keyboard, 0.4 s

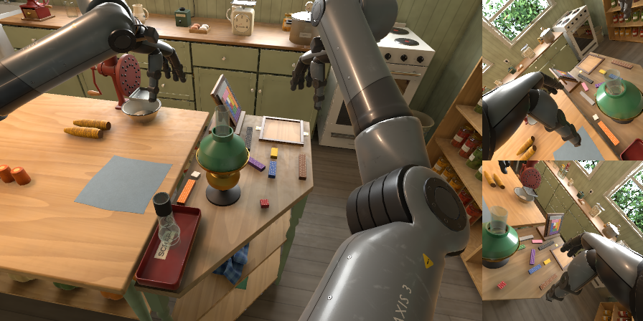R 174 297 603, 0 100 1, -31 -1 95, 85, tips 17 -4 124, 28 97 125, 6 98 124, -17 98 121. L -173 296 616, 5 100 1, -37 2 -93, 96, tips 17 11 122, 29 -104 124, 6 -105 125, -18 -105 121. Camera 663, 2 65 76, 100 -4 0

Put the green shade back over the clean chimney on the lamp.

R> x1 L> a2
